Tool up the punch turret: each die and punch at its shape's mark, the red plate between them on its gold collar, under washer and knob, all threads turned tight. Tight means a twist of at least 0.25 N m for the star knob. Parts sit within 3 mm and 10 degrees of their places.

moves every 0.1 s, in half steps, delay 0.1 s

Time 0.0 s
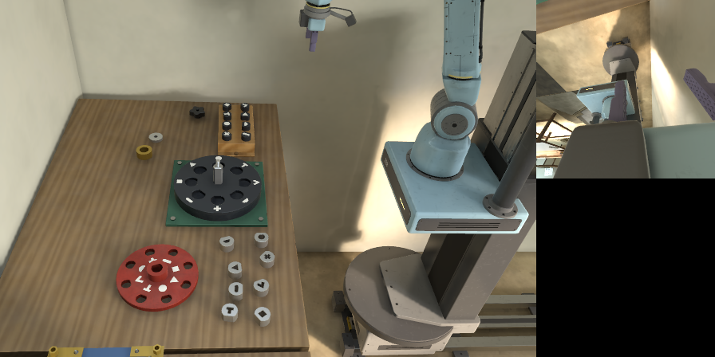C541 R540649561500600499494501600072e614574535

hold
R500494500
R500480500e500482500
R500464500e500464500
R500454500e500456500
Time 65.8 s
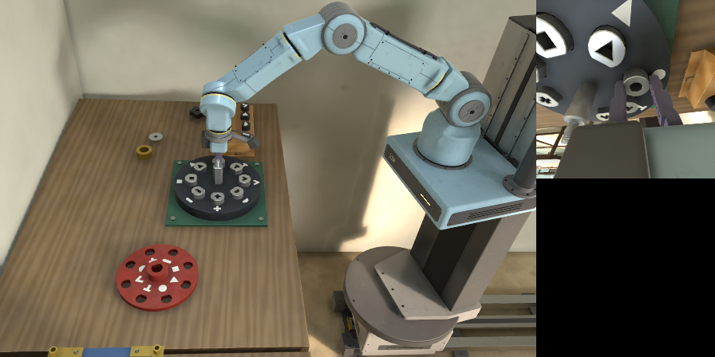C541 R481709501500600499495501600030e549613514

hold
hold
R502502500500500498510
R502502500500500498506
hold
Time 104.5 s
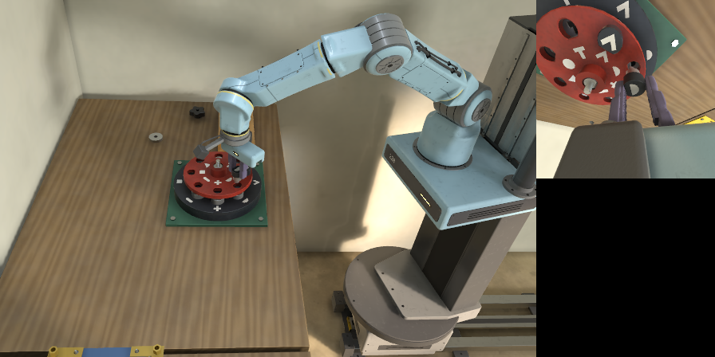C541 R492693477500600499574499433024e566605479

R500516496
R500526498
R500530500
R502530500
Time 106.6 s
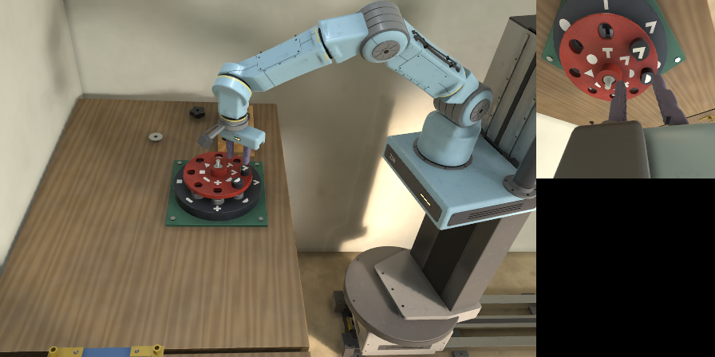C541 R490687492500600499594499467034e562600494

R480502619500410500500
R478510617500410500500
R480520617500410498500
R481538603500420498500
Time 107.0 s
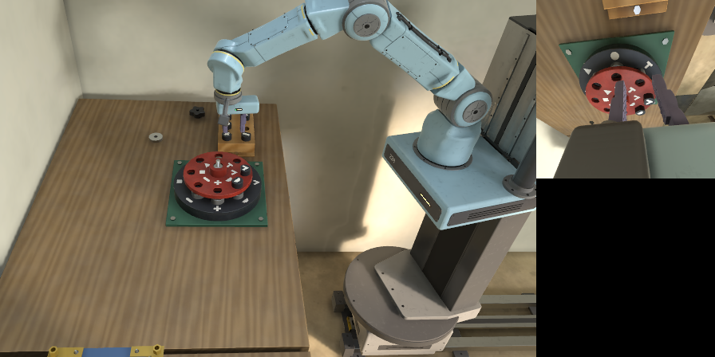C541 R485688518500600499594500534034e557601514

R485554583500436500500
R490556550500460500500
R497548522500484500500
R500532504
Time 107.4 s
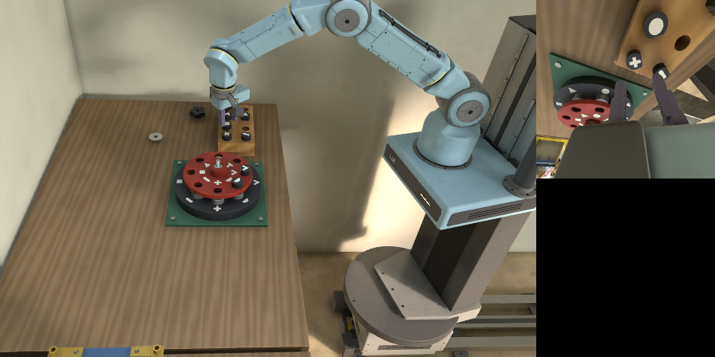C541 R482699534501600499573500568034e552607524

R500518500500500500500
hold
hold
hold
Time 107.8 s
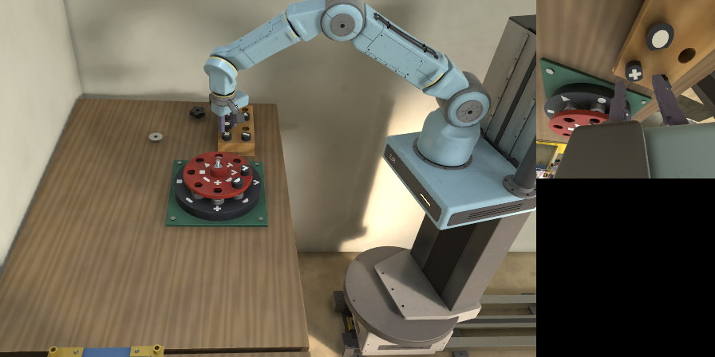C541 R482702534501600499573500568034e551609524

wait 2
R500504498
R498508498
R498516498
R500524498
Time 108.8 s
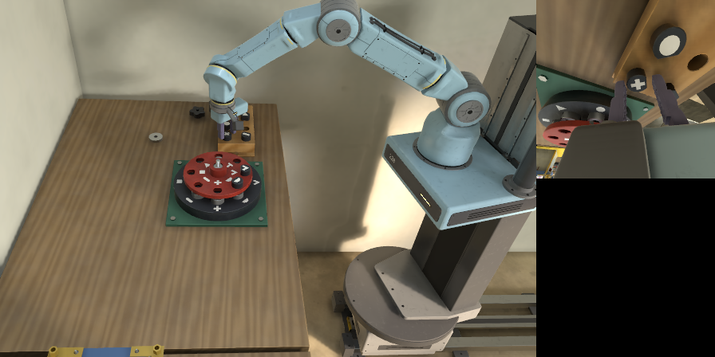C541 R482709533501600499573500568034e549613524

hold
hold
hold
hold
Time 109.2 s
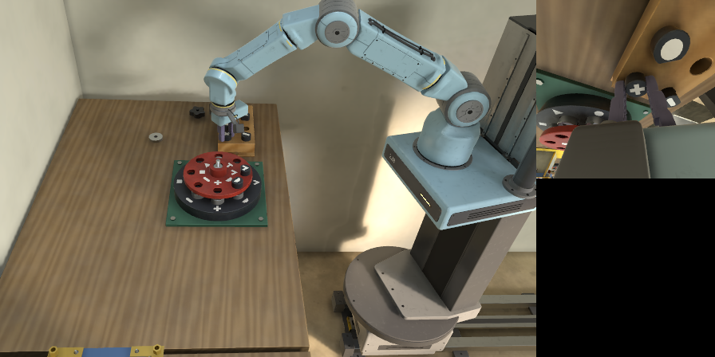C541 R482710534501600499573500568025e549613524

hold
R500498500
R500492500
R500478500
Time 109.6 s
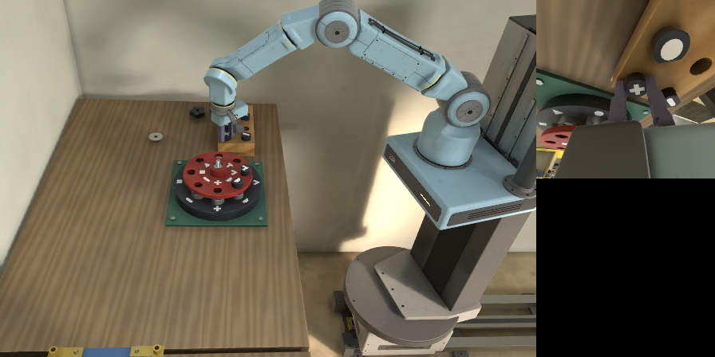C541 R482710534501600499573500568025e549613524

R500448496500498500500
R500418488500494500500
R501398464500486500500
R502396438500478500500
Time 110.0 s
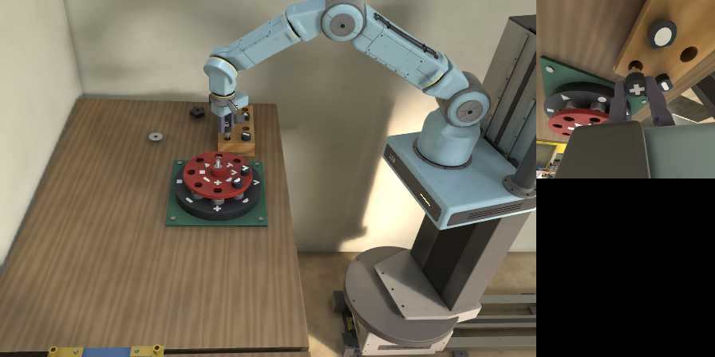C541 R482696532501600499571500571025e554604522

R501414410500468500500
R500436392500460500500
R502466380500456500500
R502488376500454500500
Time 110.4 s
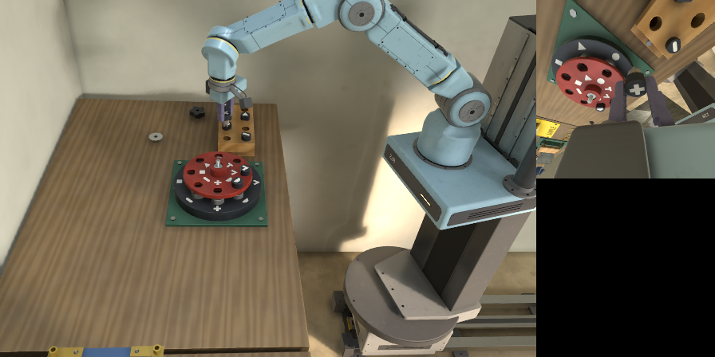C541 R482679511500600499550500586025e558598513

R500502374500454500500
R500508374500454500500
R502518376500454500500
R502530386498458500500
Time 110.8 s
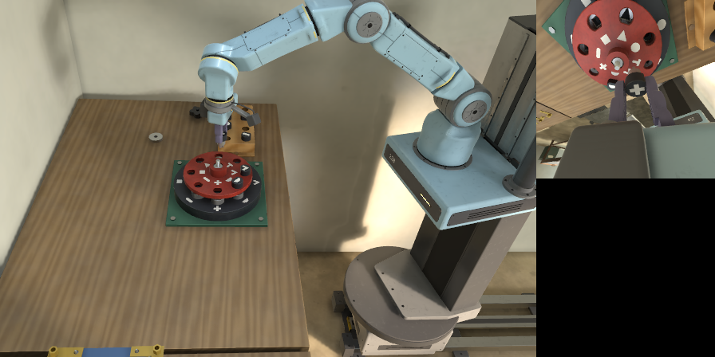C541 R483680484500600500517500598025e557603501

R501538412498468500500
R502542442500478500500
R501538472500488500500
R500532490
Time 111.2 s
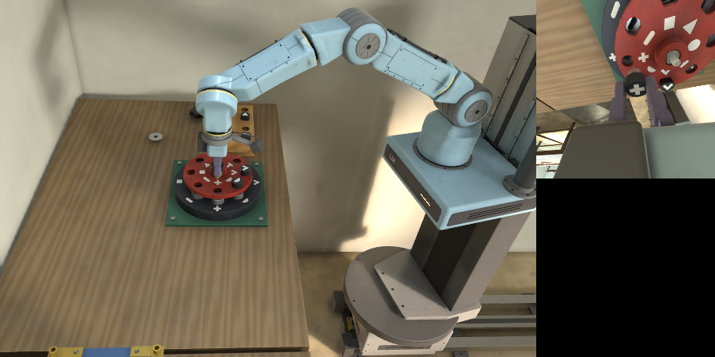C541 R483689467501600500495501600025e555611494

R500518500
R500510500
hold
hold
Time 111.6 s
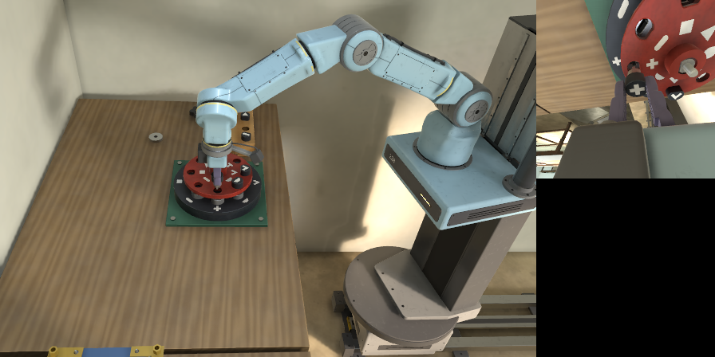C541 R483692466501600499495501600025e554612494

hold
R502500502
R502506502
R502516502
R502526500
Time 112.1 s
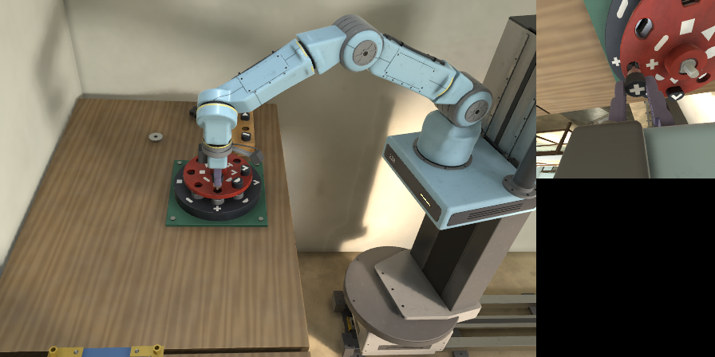C541 R483693466501600499495501600025e554612494

R500530500e492512504
R500528500e492512504
R500524500e494512502
R500516500
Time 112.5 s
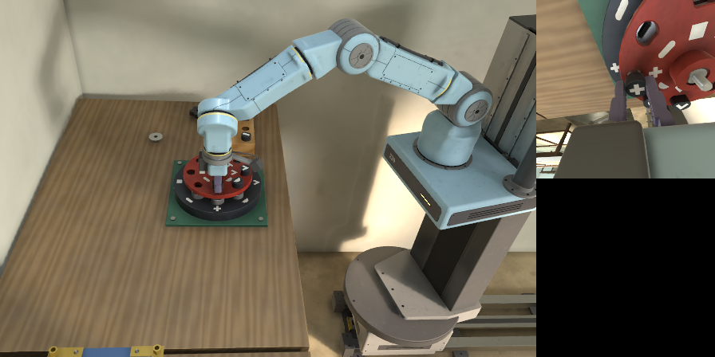C541 R484700466501600499495501600025e552615494

R500506500
hold
hold
R500502500500500500510
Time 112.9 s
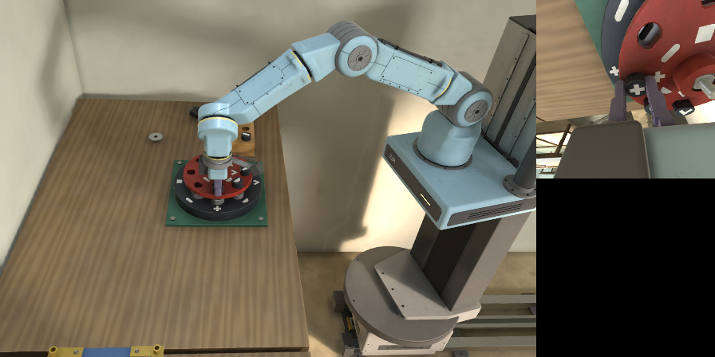C541 R484701466501600500495501600025e552616494

R500502500500500500506
hold
hold
R500494500
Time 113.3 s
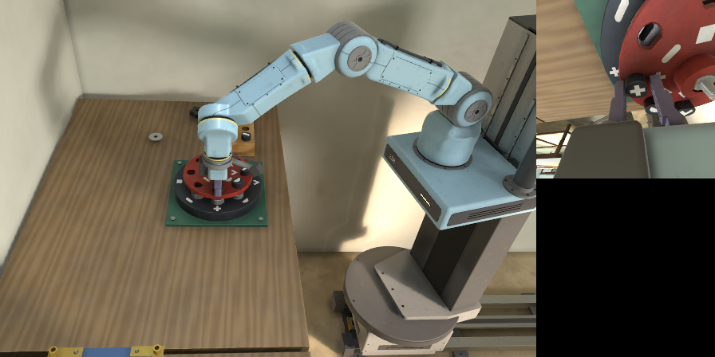C541 R484701466501600500495500600031e552616494

R500484498
R502462506500502500500
R505436522500504500500
R510432552500510500503
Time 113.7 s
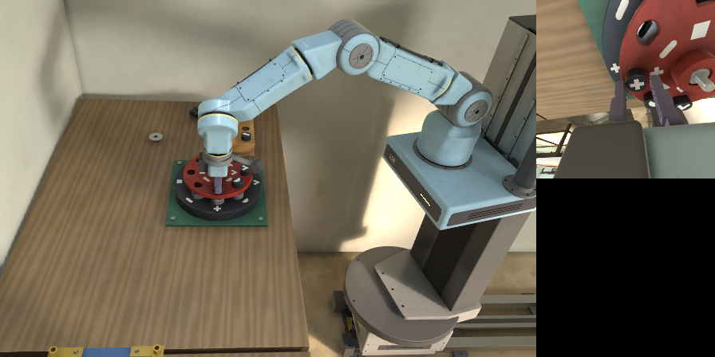C541 R484695467501600500496500600031e554611495

R517452585500516500500
R522476611500520500500
R524490621500522500500
R526498625500522500500
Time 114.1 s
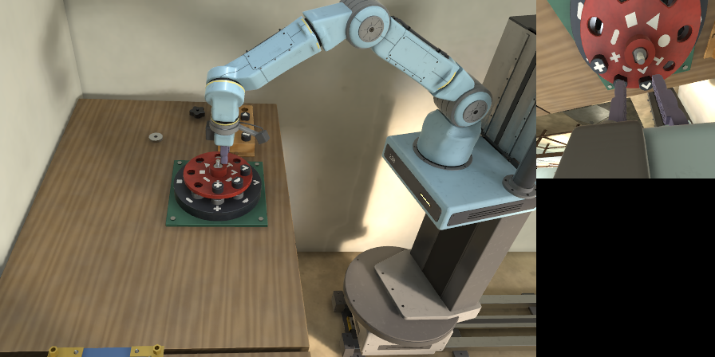C541 R487686487500600499509501600034e559598507

R526502627500524498500
R526510627500524498500
R526522627500522500500
R524536615500520500500
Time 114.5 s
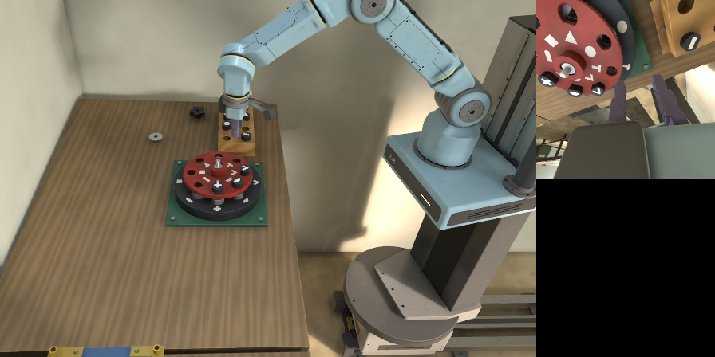C541 R493688515500600499526501597034e562593521

R519548595500516500500
R512552564500512500500
R507548532
R502536510
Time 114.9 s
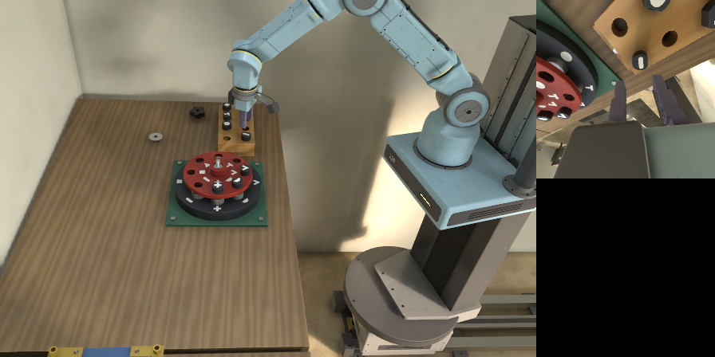C541 R497698533500600499537501593034e560596528

R500520502
R500508502
R500502500
hold
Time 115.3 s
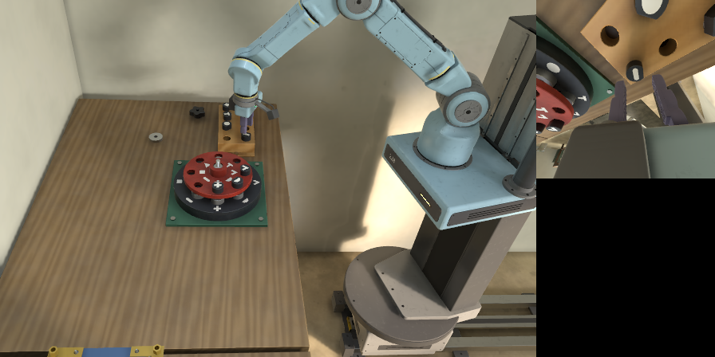C541 R497702534500600499537501593034e558597529

hold
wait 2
R500502498500502500500
R500508498
R500518498
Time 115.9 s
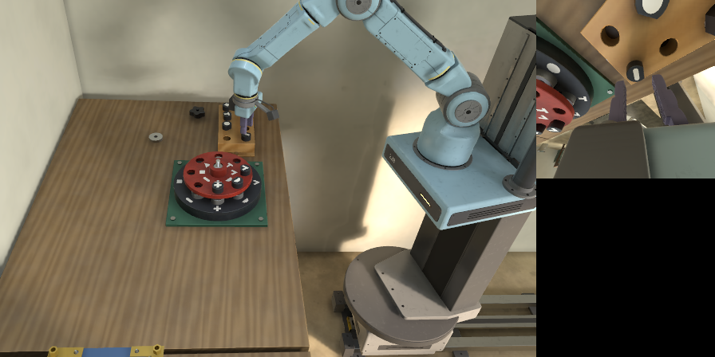C541 R497703533500600499537501593034e558598528

R500524498
R500528500
R500526502
R500518502
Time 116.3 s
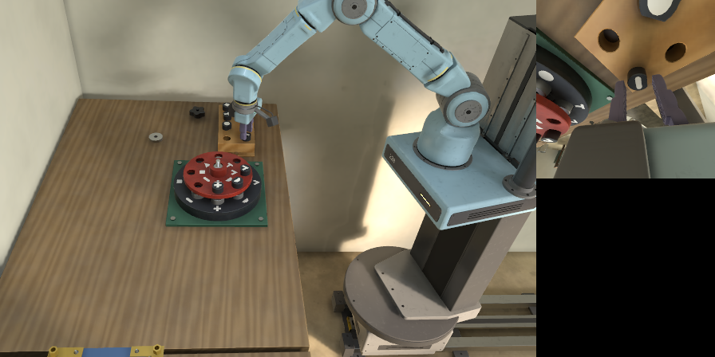C541 R497708533500600499537501593034e556601529

R500510502500500500466
R500504502
hold
hold
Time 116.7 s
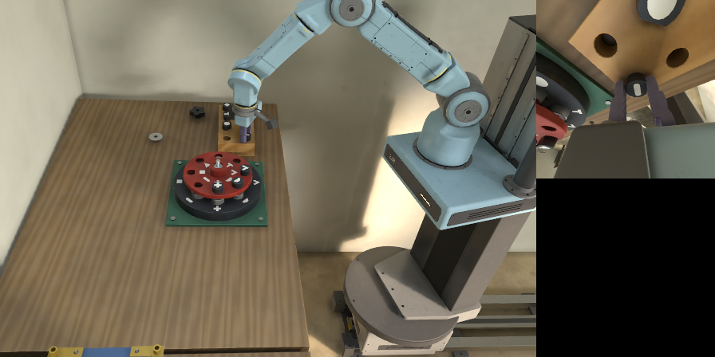C541 R497710534500600499537501593025e555602529

hold
hold
R500498500
R500492500
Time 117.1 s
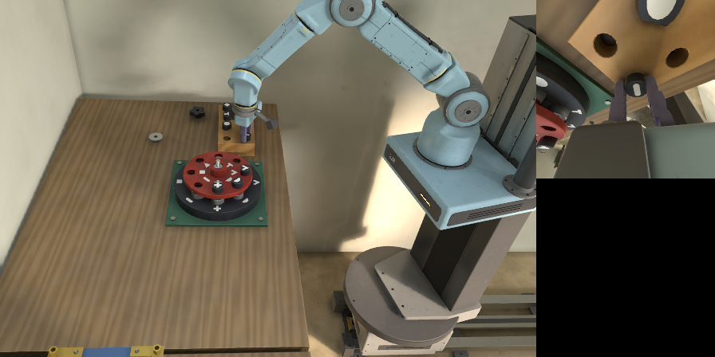C541 R497710534500600499537501593025e555602529

R500478498
R498446494
R494418486500502500500
R485398466500506500500
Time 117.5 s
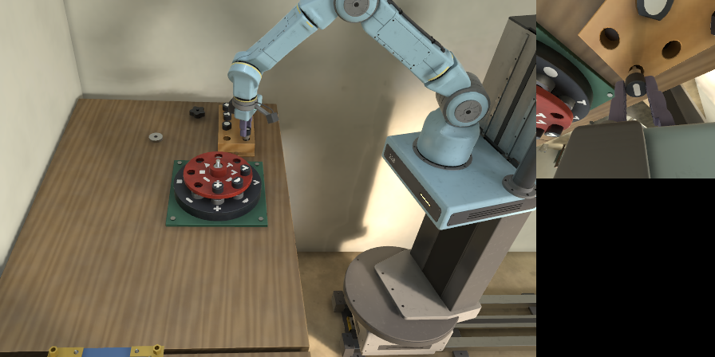C541 R496699532500600499538501593025e559596527

R474398445500510500500
R459412419502514500500
R453438402500516500500
R448468390500516500500
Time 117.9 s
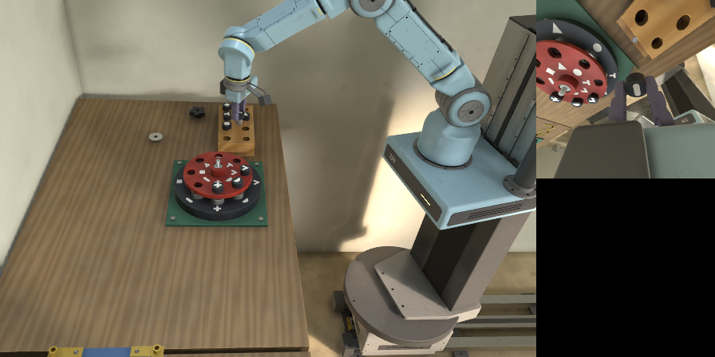C541 R489680516500600499547500588025e562593517

R446488386500518500500
R444502386500520500500
R446510388500518500500
R450518394500516500500
